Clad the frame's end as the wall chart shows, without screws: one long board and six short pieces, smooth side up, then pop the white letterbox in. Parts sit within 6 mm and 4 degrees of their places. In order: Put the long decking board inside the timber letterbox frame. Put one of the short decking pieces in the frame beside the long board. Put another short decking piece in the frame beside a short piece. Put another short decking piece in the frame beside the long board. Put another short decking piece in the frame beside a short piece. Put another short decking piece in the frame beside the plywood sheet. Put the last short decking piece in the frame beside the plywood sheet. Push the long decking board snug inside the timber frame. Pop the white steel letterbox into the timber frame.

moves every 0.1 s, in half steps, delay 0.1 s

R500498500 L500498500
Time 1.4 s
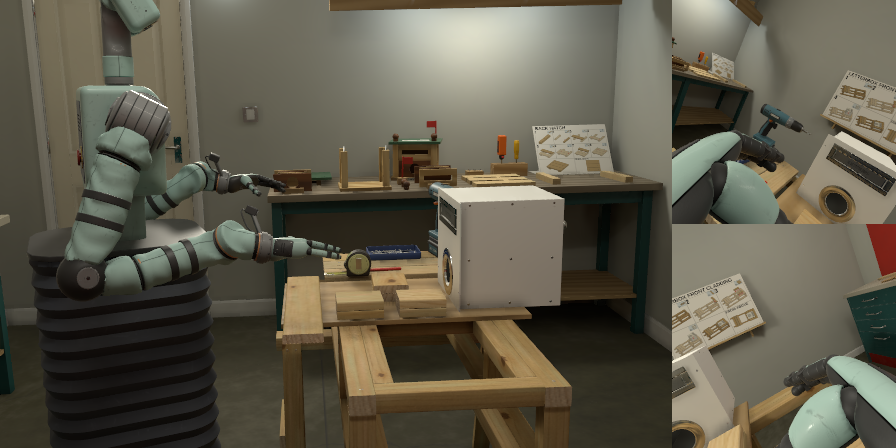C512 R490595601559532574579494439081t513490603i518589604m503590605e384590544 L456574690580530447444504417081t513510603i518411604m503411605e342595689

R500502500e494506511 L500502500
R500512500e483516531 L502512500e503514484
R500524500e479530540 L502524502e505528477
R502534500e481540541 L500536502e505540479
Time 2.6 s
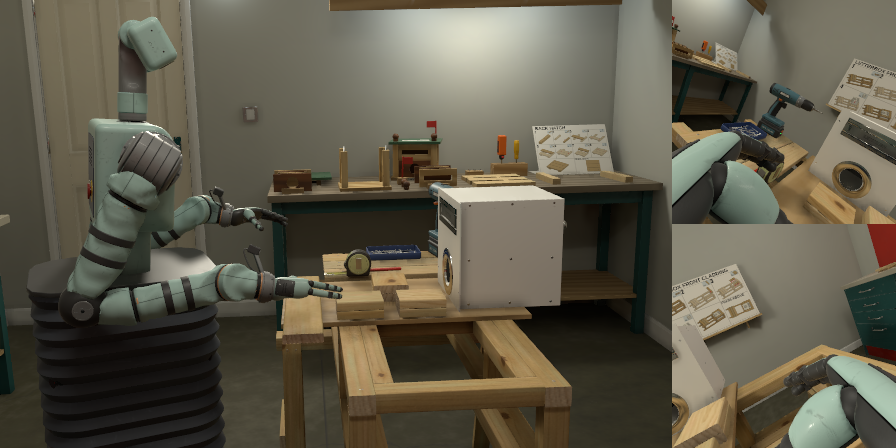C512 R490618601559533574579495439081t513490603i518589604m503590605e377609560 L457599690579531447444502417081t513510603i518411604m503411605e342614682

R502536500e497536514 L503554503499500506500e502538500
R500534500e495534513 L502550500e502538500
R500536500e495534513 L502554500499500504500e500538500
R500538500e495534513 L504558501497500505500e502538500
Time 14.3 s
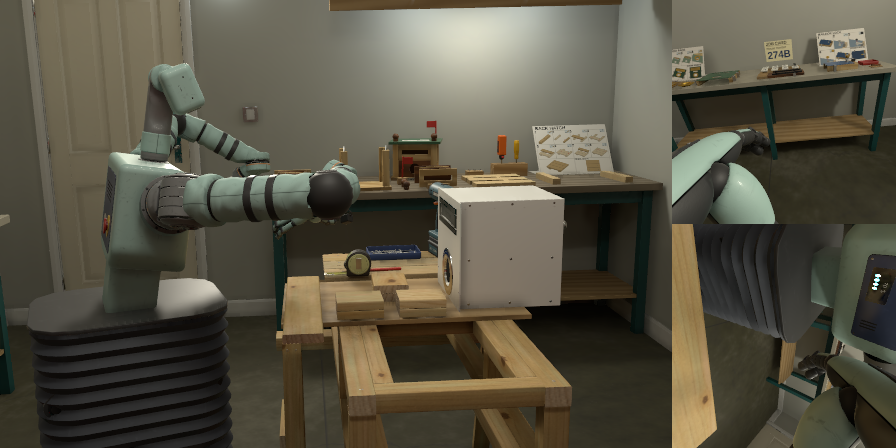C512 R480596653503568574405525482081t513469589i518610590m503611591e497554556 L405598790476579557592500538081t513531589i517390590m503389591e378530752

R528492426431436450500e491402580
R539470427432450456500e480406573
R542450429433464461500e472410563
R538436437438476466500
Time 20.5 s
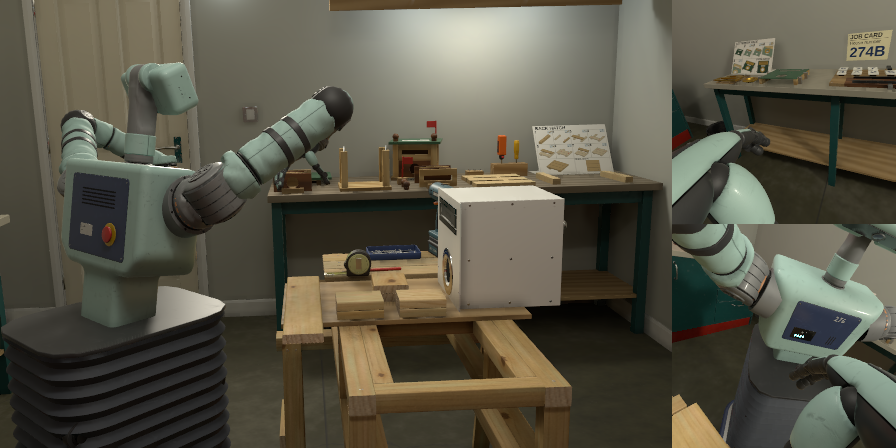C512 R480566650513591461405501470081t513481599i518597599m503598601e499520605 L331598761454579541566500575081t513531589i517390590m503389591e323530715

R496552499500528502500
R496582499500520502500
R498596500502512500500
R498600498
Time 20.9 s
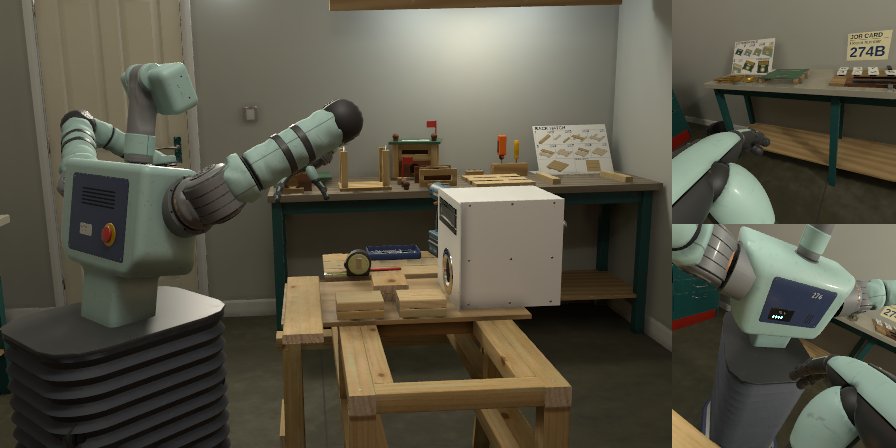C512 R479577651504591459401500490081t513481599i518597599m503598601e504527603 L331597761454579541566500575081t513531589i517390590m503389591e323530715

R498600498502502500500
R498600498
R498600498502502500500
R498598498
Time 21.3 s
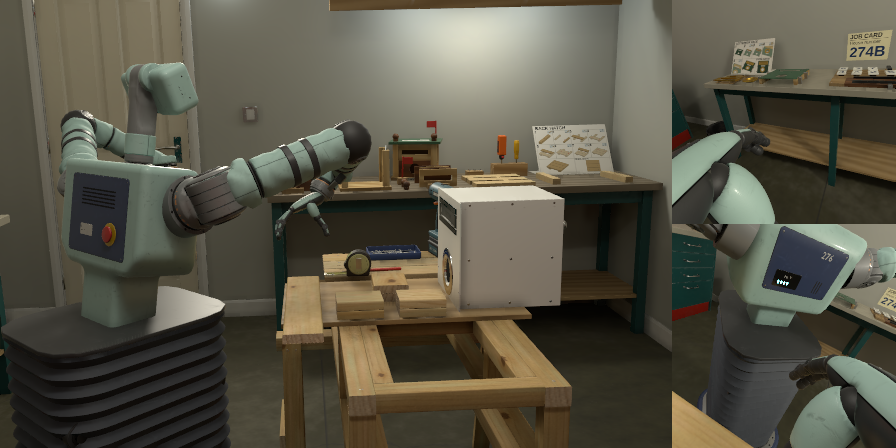C512 R479600651503591459400500493081t513481599i518597599m503598601e508538605 L331598761454579541567500575081t513531589i517390590m503389591e323530715

R498592498500502498500
R498582498
R498562498502502500500
R499540496
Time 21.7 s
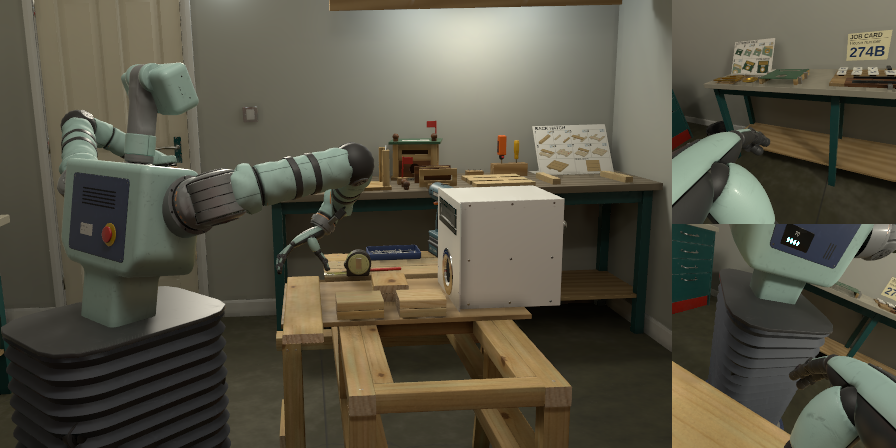C512 R478621651503591458400500494081t513481599i518597599m503598601e509550609 L331598761454579541567500575081t513531589i517390590m503389591e323530715

R499518496
hold
R500498498
hold
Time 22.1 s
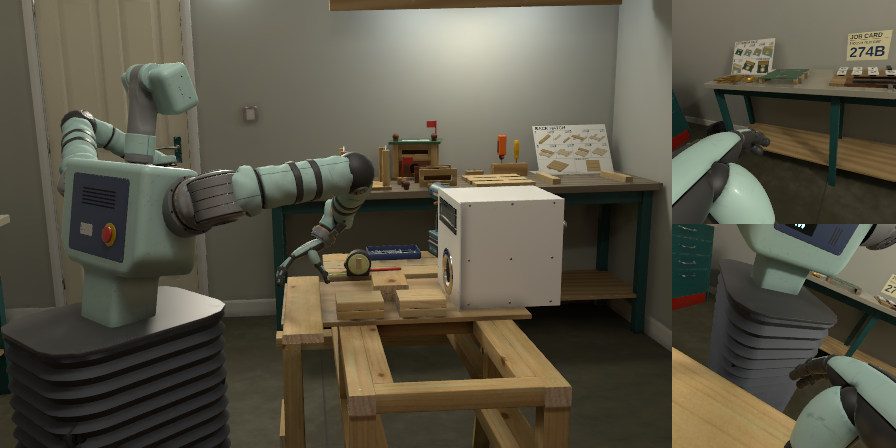C512 R478627651502591459400500495081t513481599i518597599m503598601e509554610 L331597761454579541566500575081t513531589i517390590m503389591e323530715

R498500498
R498510498
R498524498
R498534498
R498538498502500498500
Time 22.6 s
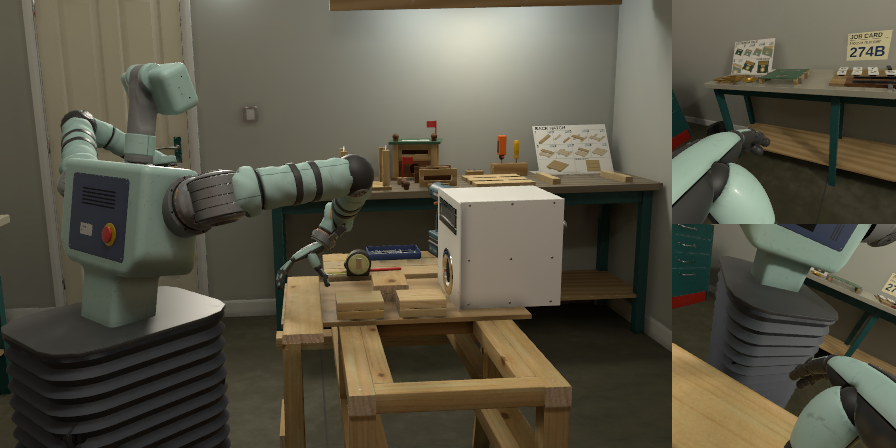C512 R478630651502591459400500495081t513481599i518597599m503598601e509556611 L331598761454579541566500575081t513531589i517390590m503389591e323530715

R498534498
R498524498
R498510498
hold
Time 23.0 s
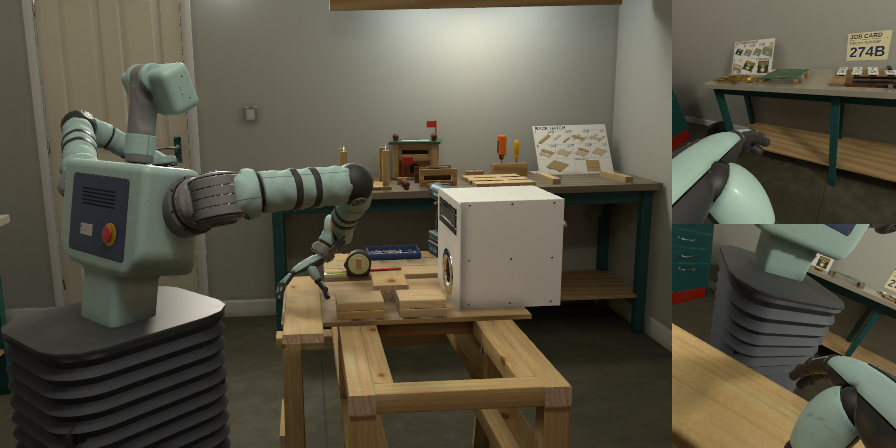C512 R478638651503591460400501495081t513481599i518597599m503598601e509561612 L331598761454579541567500575081t513531589i517390590m503389591e323530715

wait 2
R500498498
R500500498
R500502498
R500504498
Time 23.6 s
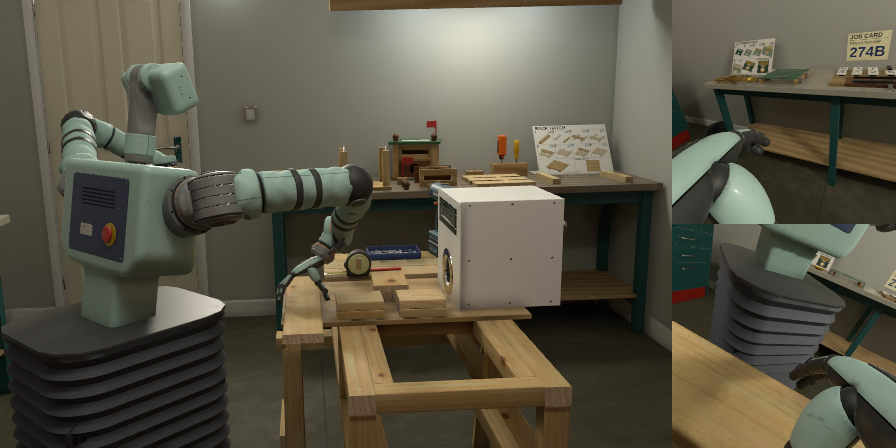C512 R478639652503591460400501495081t513481599i518597599m503598601e509561612 L331598761454579541566500575081t513531589i517390590m503389591e323530715

R499504496
R499504496
R500504498
R500504498
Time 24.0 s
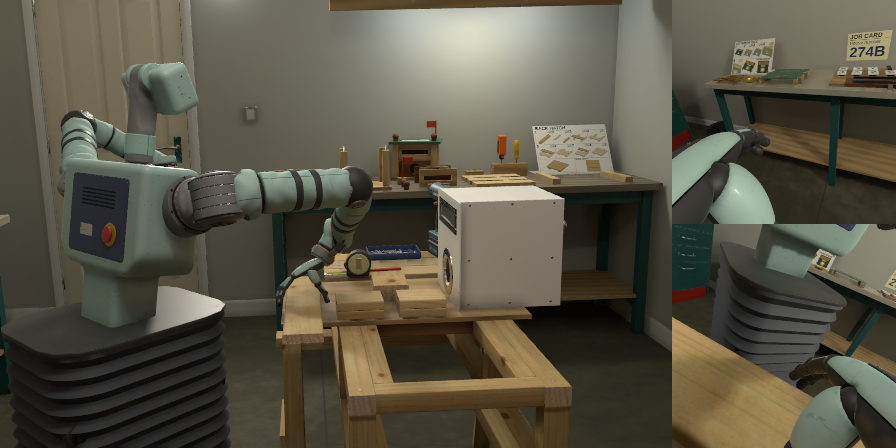C512 R478640651503591460400501495081t513481599i518597599m503598601e509562612 L331598761454579541566500575081t513531589i517390590m503389591e323530715

R500504498
R498504498
R499504496
R501504496
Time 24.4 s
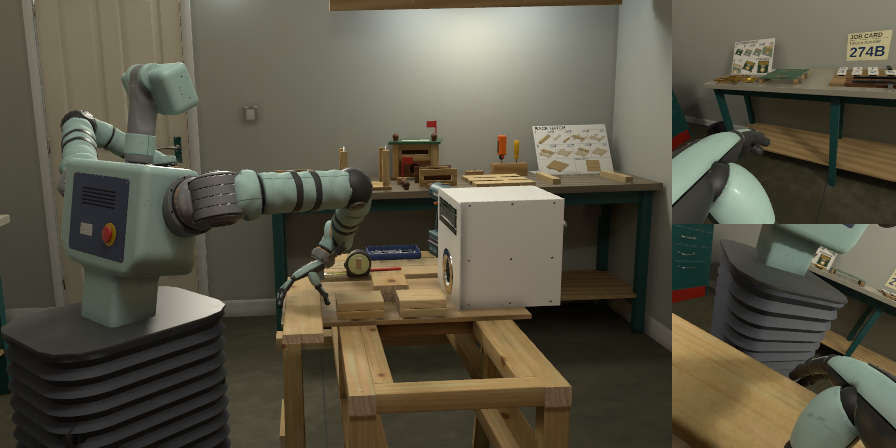C512 R478642652503591460400501495081t513481599i518597599m503598601e508563613 L331598761454579541566500575081t513531589i517390590m503389591e323530715

R500504498
R498502498
hold
hold
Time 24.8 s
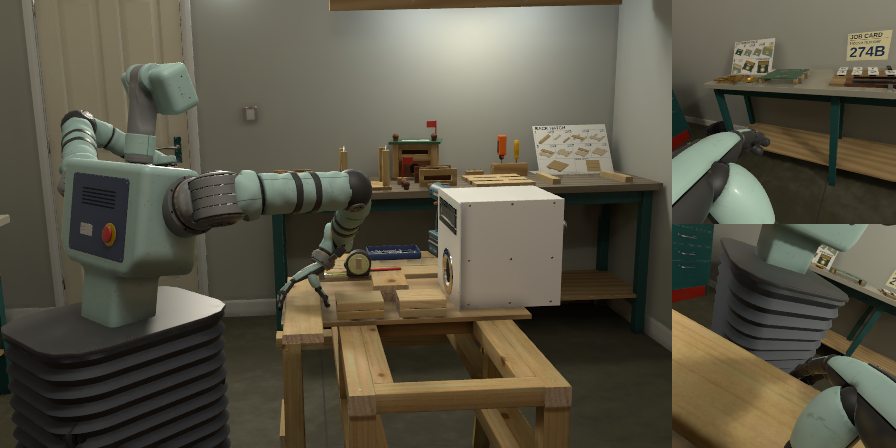C512 R478643652503591460400501495081t513481599i518597599m503598601e508564613 L331598761454579541566500575081t513531589i517390590m503389591e323530715

R500488498500502502500
R502478498
R509482498
R513490497
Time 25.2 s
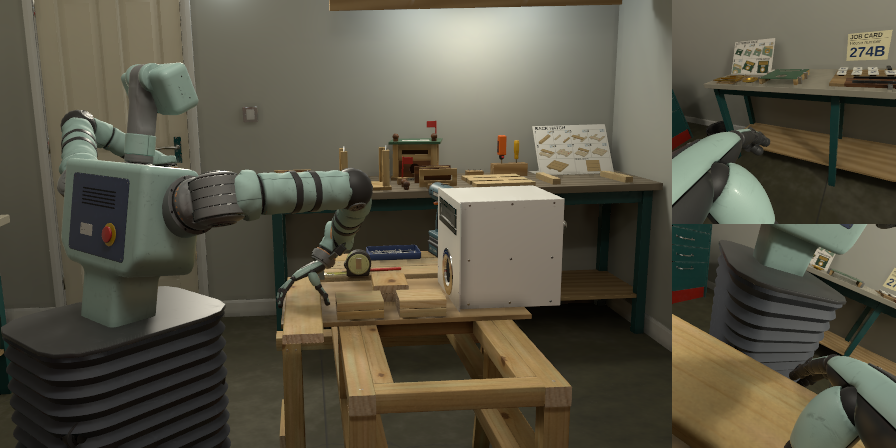C512 R478641652502591460400500496081t513481599i518597599m503598601e509563612 L331598761454579541566500575081t513531589i517390590m503389591e323530715

hold
hold
R502498498
Ri500499501
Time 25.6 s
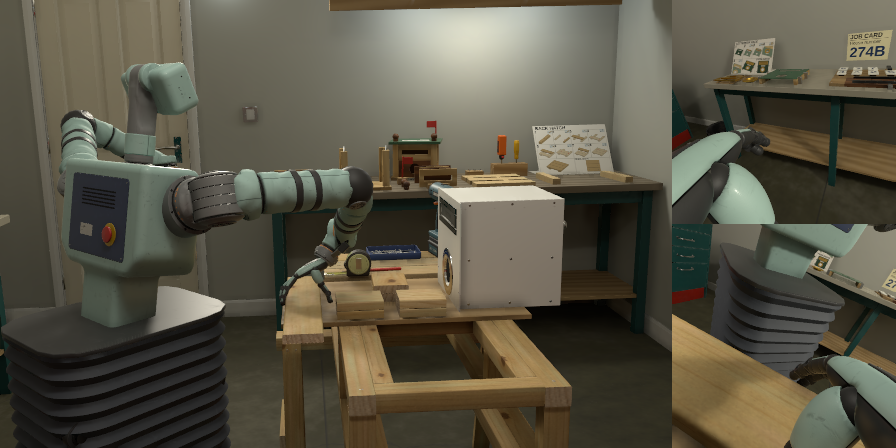C512 R480640652502591459400500496081t513481599i518598599m503598600e509562612 L331598761454579541566500575081t513531589i517390590m503389591e323530715

hold
Rt500503502i500499500
Rt500505503i500500499
hold
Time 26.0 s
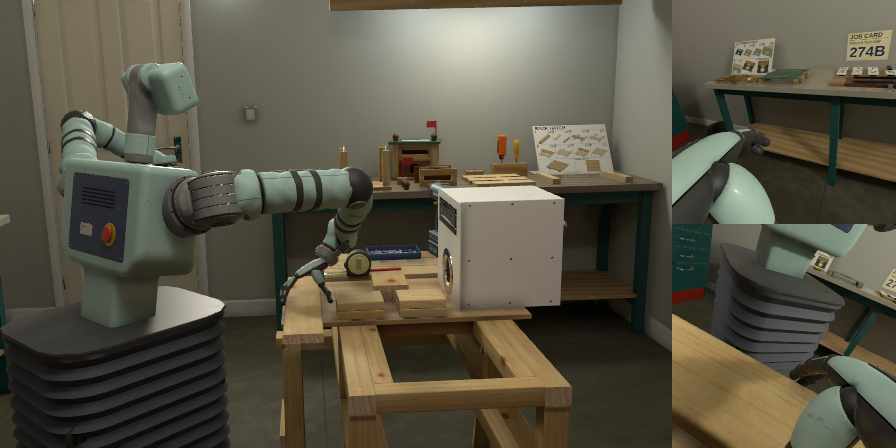C512 R480640652502591459400500496081t513482600i518598599m503599600e509562612 L331598761454579541566500575081t513531589i517390590m503389591e323530715

Rt500505503
Rt500508503i500502499
hold
Rt500506502
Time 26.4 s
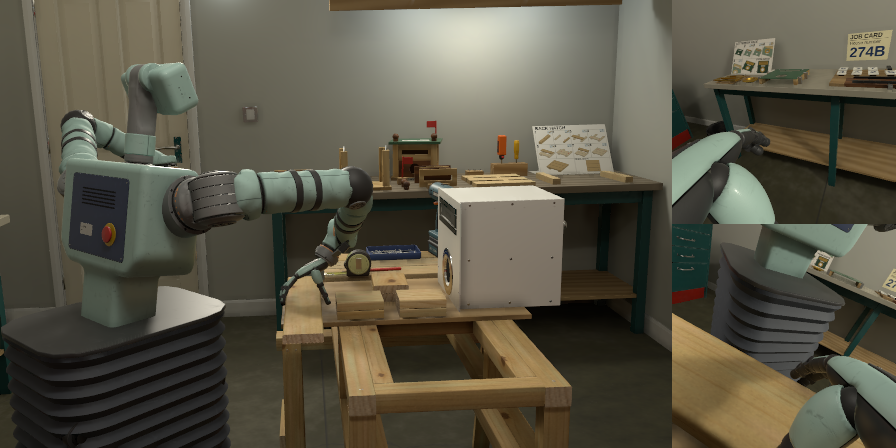C512 R480640652502591459400500496081t513489603i518600598m503599600e509562612 L331598761454579541566500575081t513531589i517390590m503389591e323530715

hold
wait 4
Ri500498501m500498501
Rt500513503i500491504m500494502
Rt501528502i499483506m500489502
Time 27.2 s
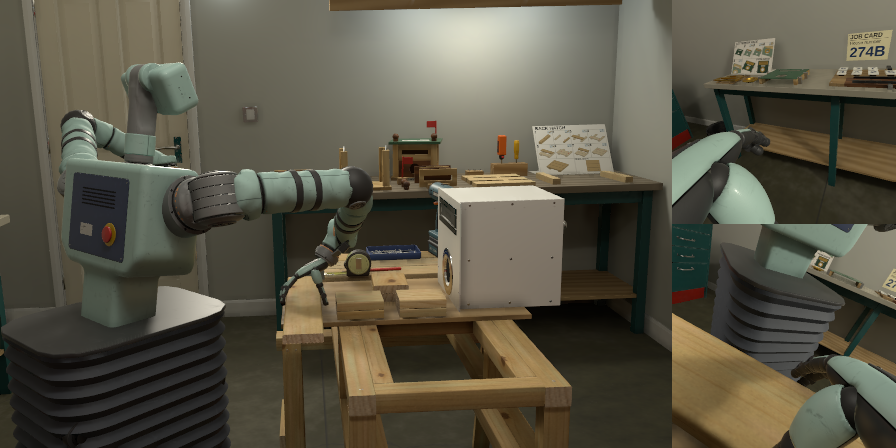C512 R480640652502591459400500496081t513493604i518600597m503599600e509562612 L331598761454579541566500575081t513531589i517390590m503389591e323530715

Rt501538499i499478506m500485502
Ri499479505
Ri499478505m500485502
hold
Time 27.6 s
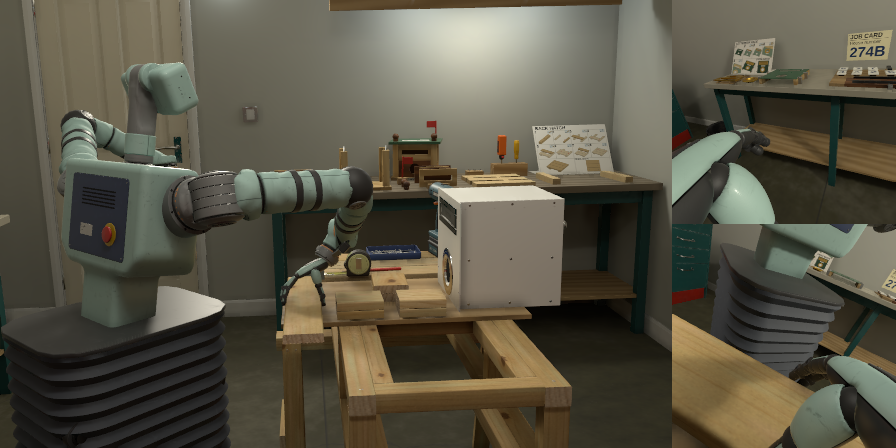C512 R480640652501591459400499496081t513500606i518597599m503597601e509562612 L331598761454579541566500575081t513531589i517390590m503389591e323530715

hold
R499486496
R501470496
R501452496t502532498i499485503m501482503
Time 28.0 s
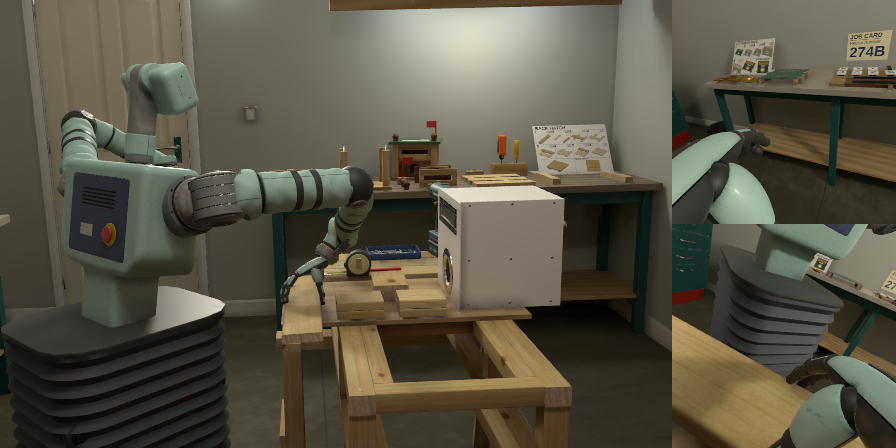C512 R480638651501591459400499496081t512501606i518591601m502598601e509562612 L331598761454579541566500575081t513531589i517390590m503389591e323530715

R503432497
R505410495
R506396493
R506390493e497440485
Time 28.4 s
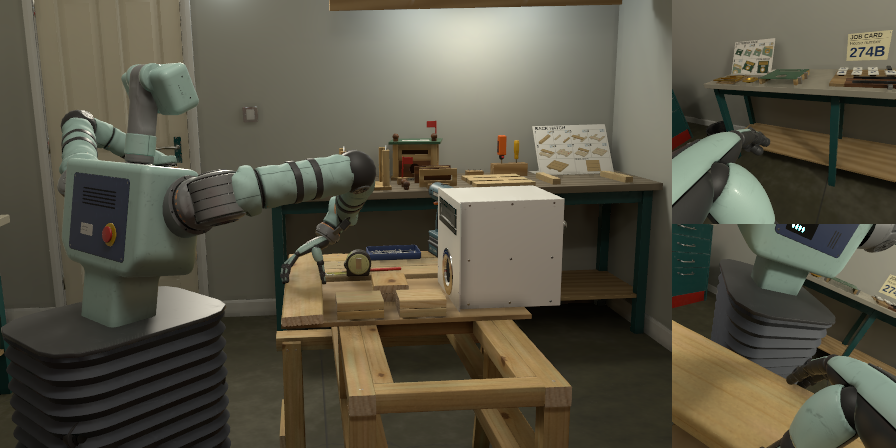C512 R481623651502592460400500496081t513501606i517591601m502598601e510553608 L331598761454579541566500575081t513531589i517390590m503389591e323530715

R508390492498498502500e493440486
R517394487498492500500e491444486
R529404480500484500500e488448487
R539432472500474502500t500533498i499486503m502481503e490462490
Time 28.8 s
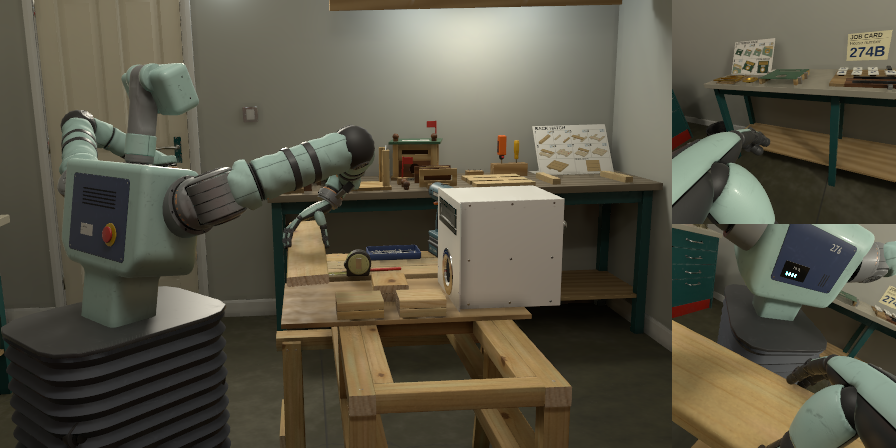C512 R484600649504591460400500491081t513502606i517591601m502598601e509539603 L331598761454579541566500575081t513531589i517390590m503389591e323530715

R548460466498468502500e490472500
R553480464498464500500e490476500
R551488464500462500500e490476500
R549490464500462500500
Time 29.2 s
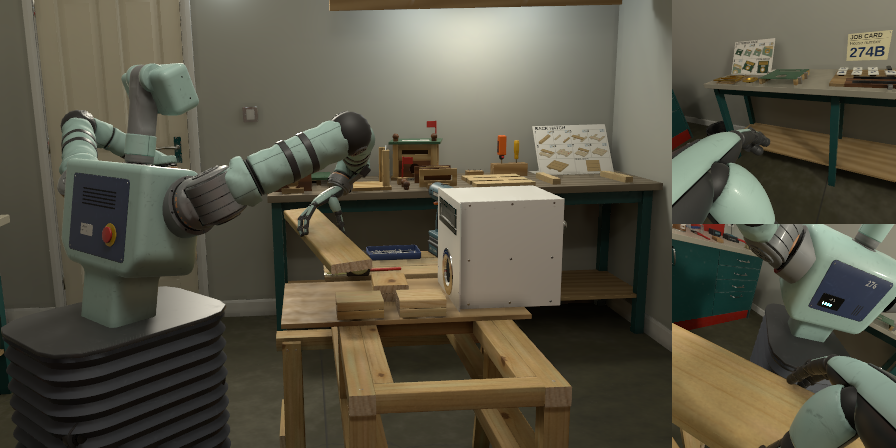C512 R495593642513592462406500467081t512502606i517592601m502599601e507532600 L331598761454579541567500575081t513531589i517390590m503389591e323530715

R551490464498464498500
R551490464498464498500m503480503
R549492464498462500500
R549494464498462500500
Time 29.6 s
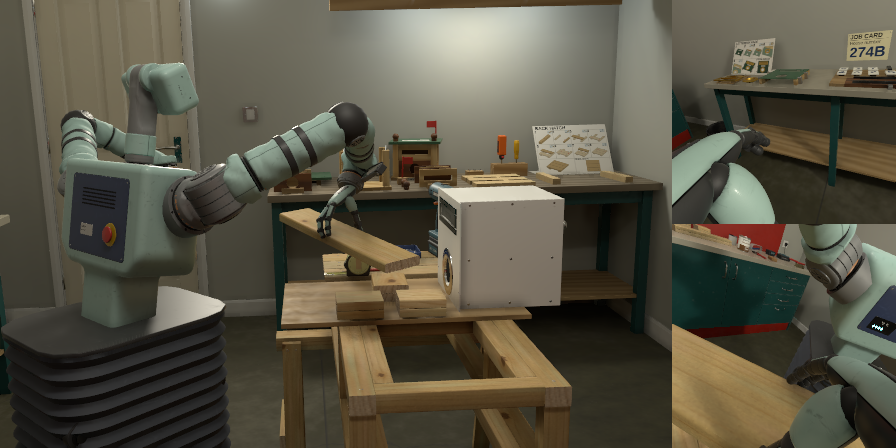C512 R507592635523592467418500443081t512502606i517592601m503599601e506527598 L331597761454579541566500575081t513531589i517390590m503389591e323530715

R551494464500462500500
R551494464500464500500
R551496464498464498500
R551498464498462498500
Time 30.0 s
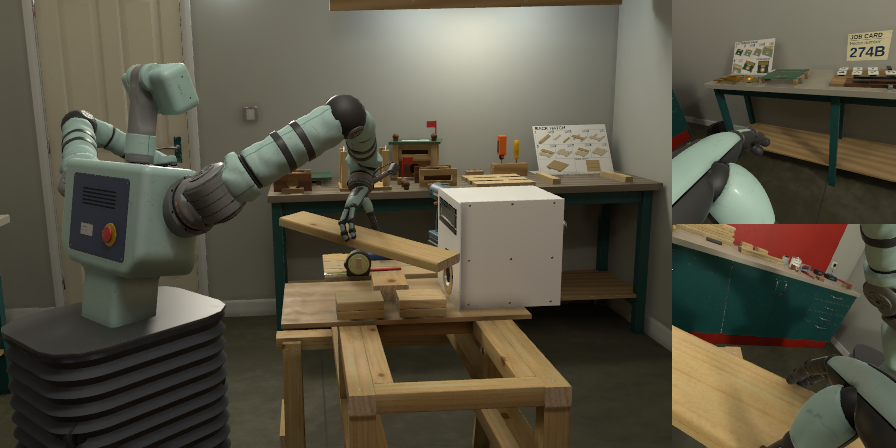C512 R518592628531592475437500422081t512502606i518591601m503599601e505523595 L331597761454579541566500575081t513531589i517390590m503389591e323530715

R549498464500462500500
R549498462500464500500e507502469
R551500462498464498500i498487503m502479503e512512462
R551502464498462498500e510512461
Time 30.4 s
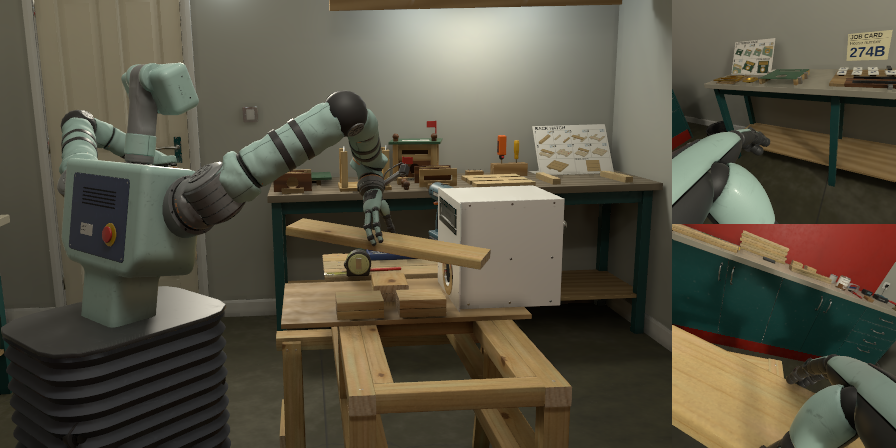C512 R530592620537592484461500408081t512502606i518591601m503599601e505521588 L331597761454579541566500575081t513531589i517390590m503389591e323530715

R551504464500462500500e509514457
R551510462500464500500e512522454
R551520462498464500500
R546548467498470498500
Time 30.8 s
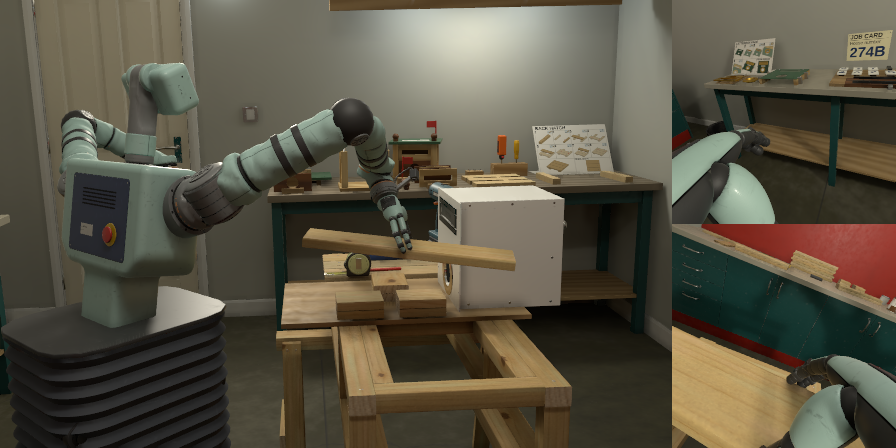C512 R542595613540592495488500401081t512502606i517591601m503599601e507525577 L331597761454579541566500575081t513531589i517390590m503389591e323530715

R537578473500478498500
R529592480500486500500
R520596484
R515592487500496498500t502533498i499488502m502478503
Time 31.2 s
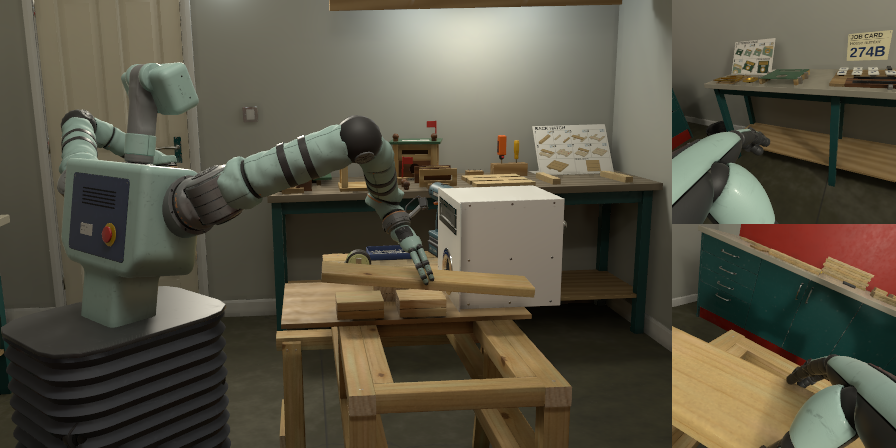C512 R549613608540592501502500400081t512502606i517591601m503599601e511533573 L331597761454579541566500575081t513531589i517390590m503389591e323530715

R513582488500496498500
R508562490500496500500
R504540491
R499516496
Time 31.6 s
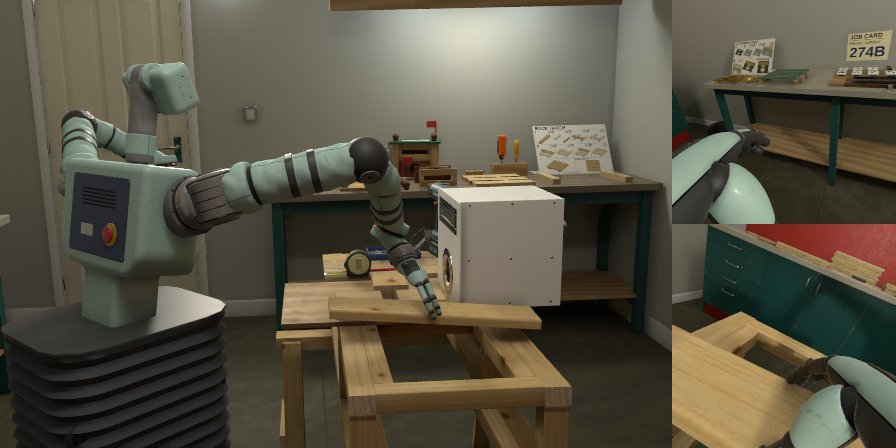C512 R552631606540592501504500400081t512502606i518592601m503599601e514543577 L331597761454579541567500575081t513531589i517390590m503389591e323530715

R498500498
hold
hold
hold
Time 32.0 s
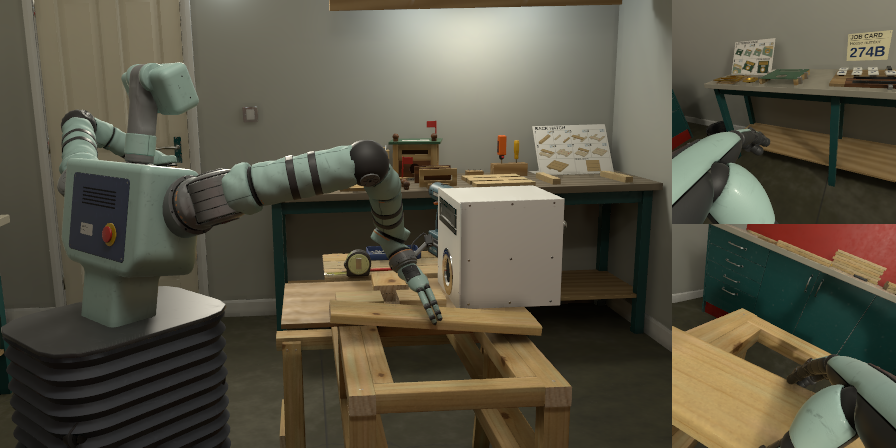C512 R553632606540591502504500400081t512502606i518592601m503599601e515545577 L331597761454579541566500575081t513531589i517390590m503389591e323530715

Ri498489502m502477503
R496494501
hold
hold
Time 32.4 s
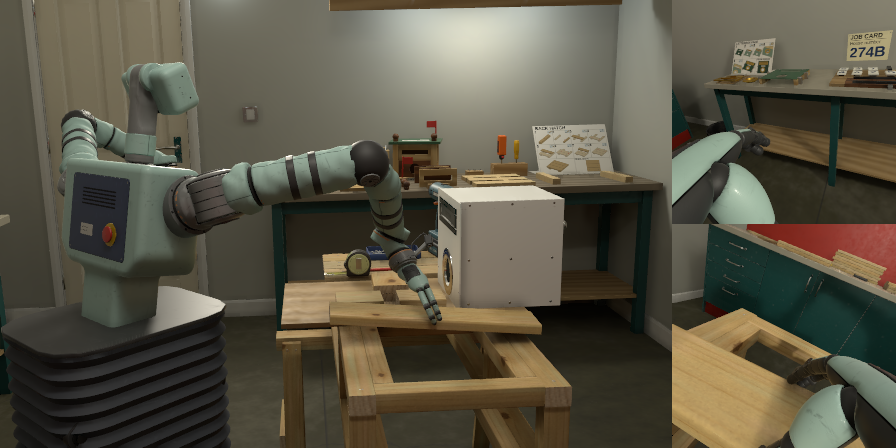C512 R552632607540591502505500400081t512502606i517592601m503598601e515545577 L331597761454579541566500575081t513531589i517390590m503389591e323530715

hold
R499494477498500498500
R500496451
R502500427498498498500
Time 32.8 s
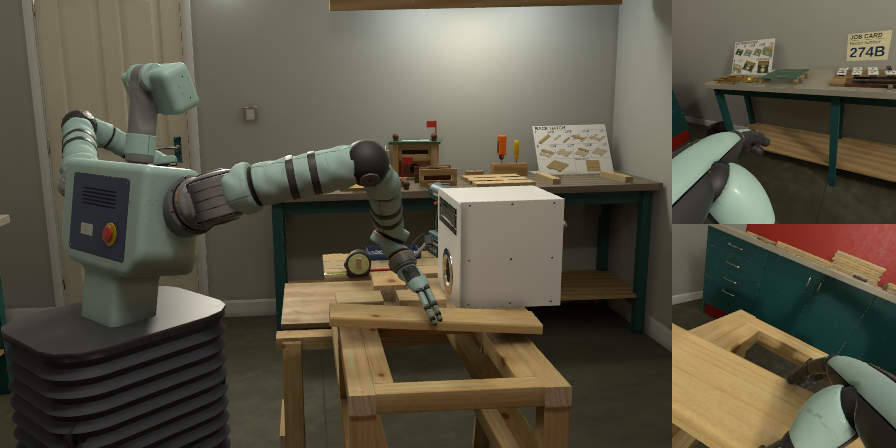C512 R553632603541591501504499400081t513502606i517592600m503598601e515545576 L331597761454579541566500575081t513531589i517390590m503389591e323530715

R503502411497498495500
R503502402497500495500
R504502398497500495500e484508425
R502502398495500495500e479508426
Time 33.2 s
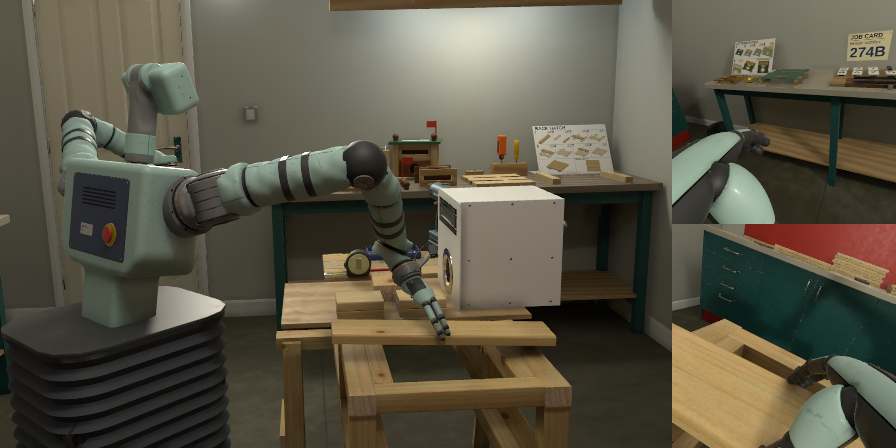C512 R554634584544590500506498400081t513502606i517592600m502598601e513544562 L331597760454579541566500575081t513531589i517390590m503389591e323530715

R501502400495500495500e475510427
R503502402497500493500
R502502406497500493500
R500508424t500533498i499490503m503476504
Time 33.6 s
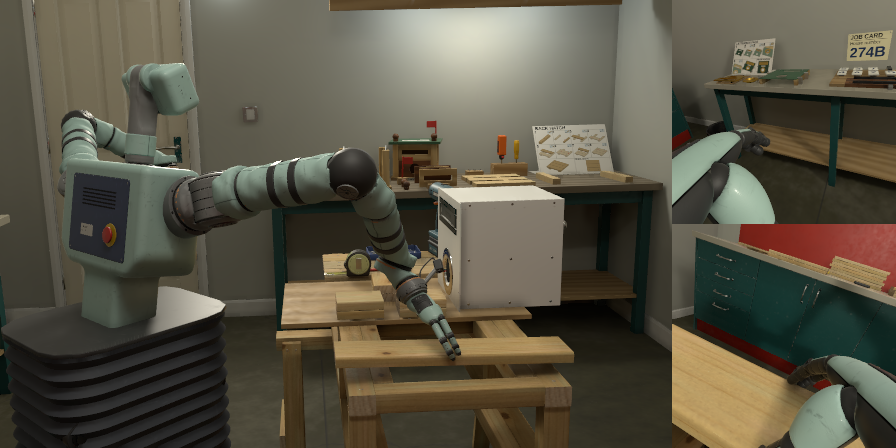C512 R555636562548588499506495400081t513502606i517592600m502598601e507546545 L331597760454579541566500575081t513531589i517390590m503389591e323530715

R499516449497500497500
R500522473
R498522491
R497512497
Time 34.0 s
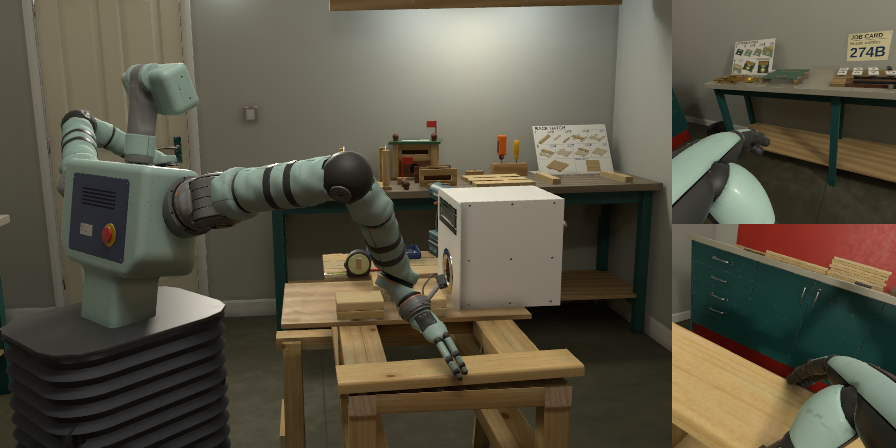C512 R556641552549587497506494400081t512502606i517592601m503599601e505547541 L331597760454579541566500575081t513531589i517390590m503389591e323530715

hold
hold
Ri498491502
R498496500t500525500i499493502m502482503
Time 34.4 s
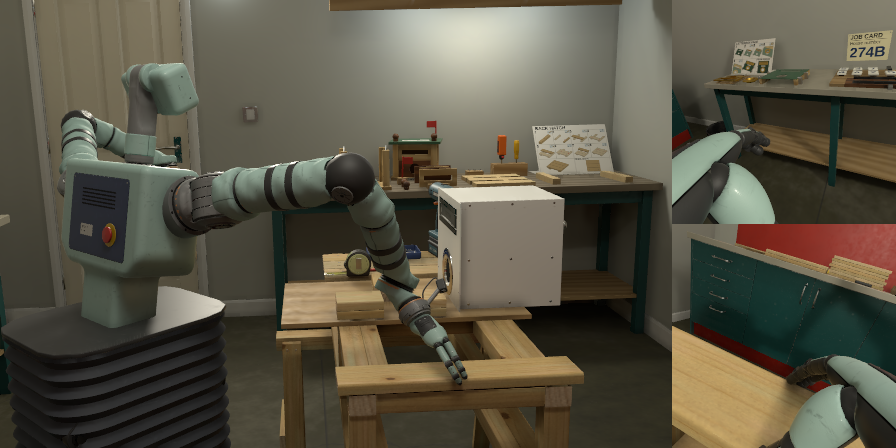C512 R556642552549587497506494400081t512502606i517591601m503599601e506548542 L331597760454579541566500575081t513531589i517390590m503389591e323530715

Rt500508501i500498501m501494502
Rt500499500i500501500m500501500
Rt500499500i500502499m500501499
Rt500499500i500503498m500501498
Rt500499500i500503498m500502498
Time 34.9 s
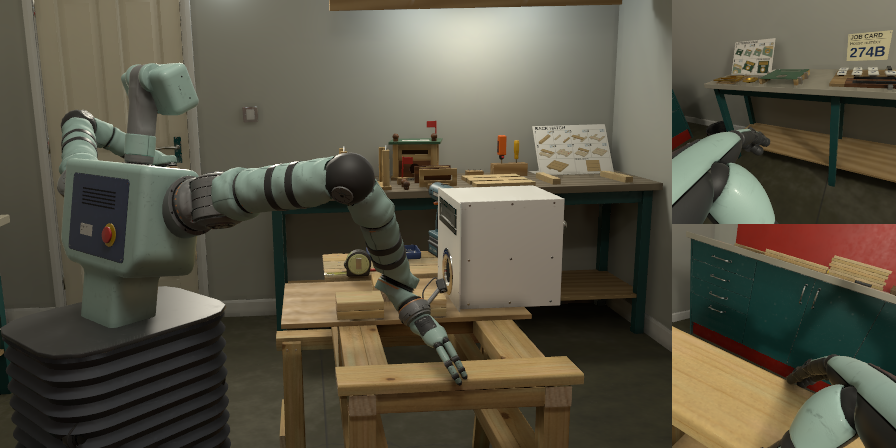C512 R556642552549587497506494400081t512499606i517592601m503601601e506548542 L331597760454579541566500575081t513531589i517390590m503389591e323530715

Rt500494498i500507496m500504496
Rt500484494i500507496m501503497
Ri500505498m501500499
Rt501488495m501496502
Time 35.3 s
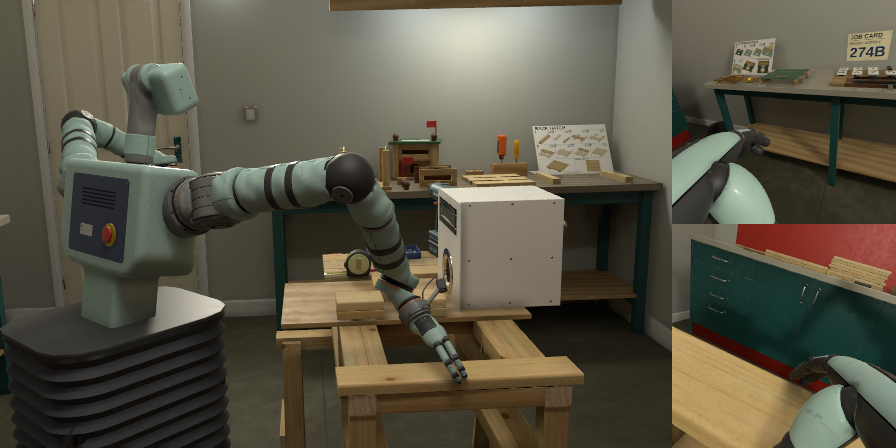C512 R556642552549587497506493400081t512494604i517599597m503604597e506548542 L331597761454579541566500575081t513531589i517390590m503389591e323530715

Ri500499501m500495503
Ri500497502m500495503
Ri500497503
Rm500496502
